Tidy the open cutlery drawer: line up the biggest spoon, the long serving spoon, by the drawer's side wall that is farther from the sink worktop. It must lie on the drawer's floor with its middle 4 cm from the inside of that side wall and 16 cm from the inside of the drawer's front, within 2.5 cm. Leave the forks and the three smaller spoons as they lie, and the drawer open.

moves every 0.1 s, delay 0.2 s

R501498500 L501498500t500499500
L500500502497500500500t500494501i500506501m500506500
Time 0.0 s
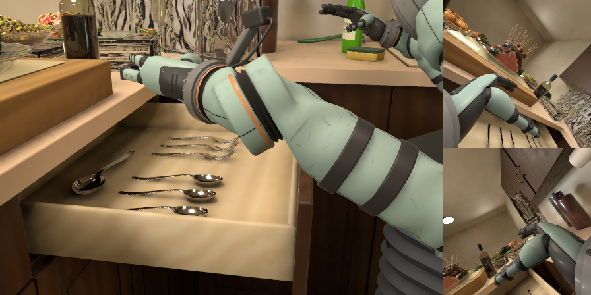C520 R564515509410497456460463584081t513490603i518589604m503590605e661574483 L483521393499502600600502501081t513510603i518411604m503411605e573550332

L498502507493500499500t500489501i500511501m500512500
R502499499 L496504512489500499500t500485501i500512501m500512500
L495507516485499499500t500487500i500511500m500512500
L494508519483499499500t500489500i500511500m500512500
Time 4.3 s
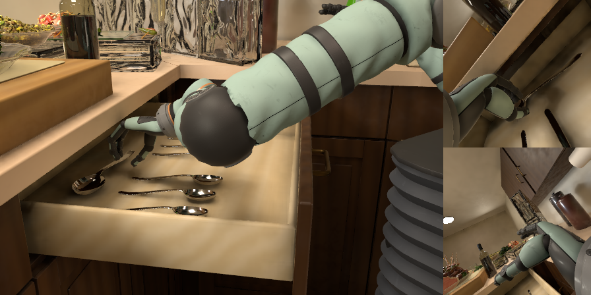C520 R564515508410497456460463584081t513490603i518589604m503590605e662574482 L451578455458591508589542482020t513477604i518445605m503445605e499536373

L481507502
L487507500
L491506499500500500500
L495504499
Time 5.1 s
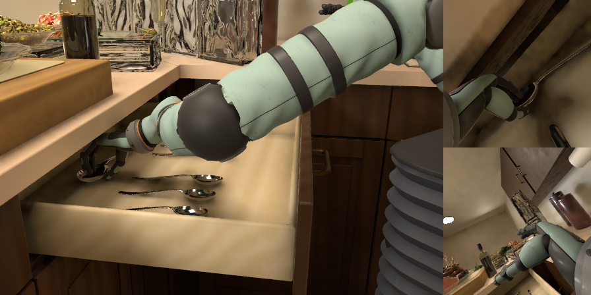C520 R564515508410497456460463584081t513490603i518589604m503590605e662574482 L438585456458590508588543482020t513477604i518445605m503445605e498536378

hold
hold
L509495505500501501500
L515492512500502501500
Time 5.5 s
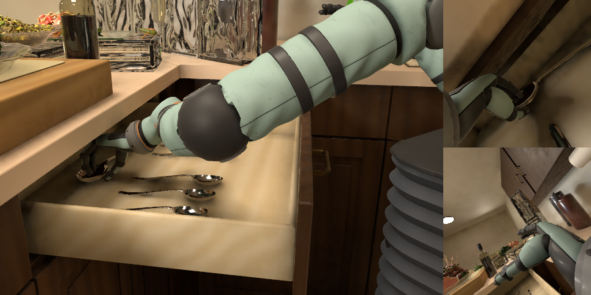C520 R564515508410497456460463584081t513490603i518589604m503590605e662574482 L438585456458590508588543482020t513477604i518445605m503445605e498536378

L514490522501504502500e498503512
L509489530501506503500
L499494527501505503500
L492499520
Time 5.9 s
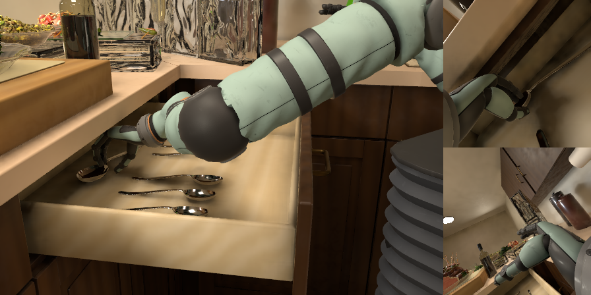C520 R564515508410497456460463584081t513490603i518589604m503590605e661574482 L443583463456589511586545478020t513477604i518445605m503445605e498538380

L491504510
L492505504
L494504501
L496502499
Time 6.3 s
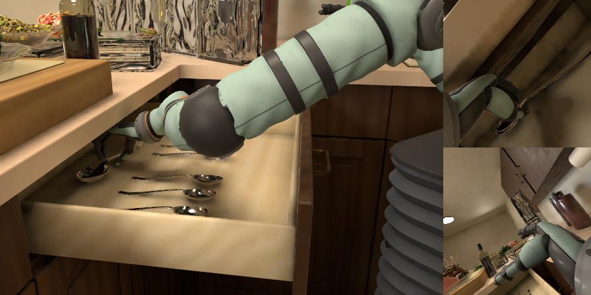C520 R564515509410497456460463584081t513490603i518589604m503590605e661574482 L440584471455588513585547476020t513477604i518445605m503445605e497539388

hold
L501499500
L501498500
hold
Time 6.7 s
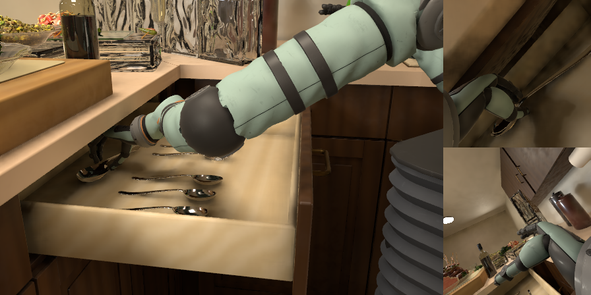C520 R564515508410497456460463584081t513490603i518589604m503590605e661574482 L438586471455588513585547475020t513477604i518445605m503445605e498539389

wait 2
L501500500500502500500t500495500i500505500m500504500
L501501500500503500500
L500501499t500495500i500505500m500505500
L500501499500501500500t500496500i500505500m500505500
L500501500t499497500i500505500m500505500
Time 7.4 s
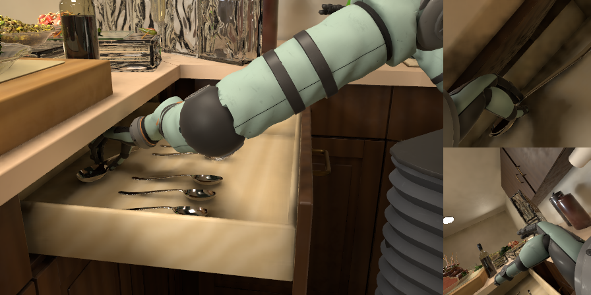C520 R564515509410497456460463584081t513490603i518589604m503590605e661574482 L438586471455588514584547474014t513474604i518448605m503447605e497539389

Lt499497500i500506500m500505500
Lt499497501i500506500m500505500
Lm500505500
Lt500500501m500502500
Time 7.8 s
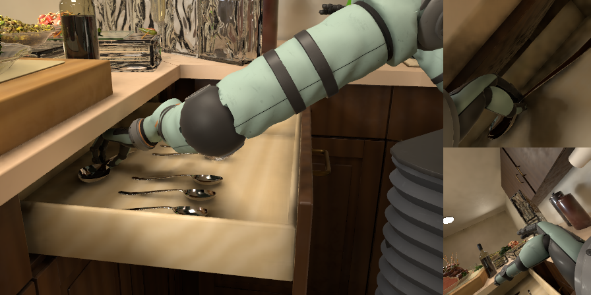C520 R564515508410497456460463584081t513490603i518589604m503590605e661574482 L437587471456588515584547473002t513468604i518454606m503453605e497539389

Lt501495497i499507497m500501498
Lt502487494i499511495m500503498
Lt502482491i499513494m500504497
L502495500i499512494
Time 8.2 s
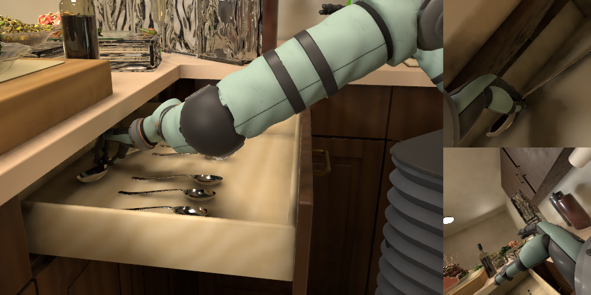C520 R564515509410497456460463584081t513490603i518589604m503590605e661574482 L437587471456588515584547473000t513466605i518457606m503457605e497539389

L503491499i499513494m501504498
L507489497t503486494
L513489496t503492497i500509497m500502500e498495493
L523488493t503490496i500510496m500502499
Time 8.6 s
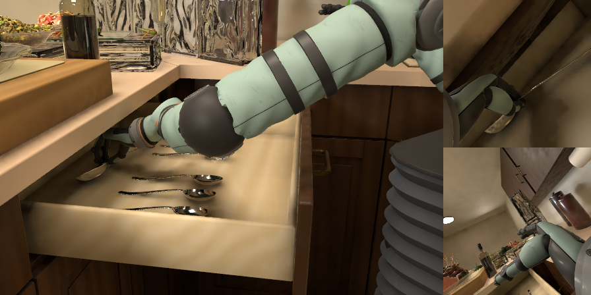C520 R564515509410497456460463584081t513490603i518589604m503590605e661574482 L438586471456588515584547473000t511463602i517458605m503458603e497539388

L530486490t503488495i500511495
L530487491t503486494i499512494m500503498
L523490493t503485493i499512494
L513494496i499512494m500504498
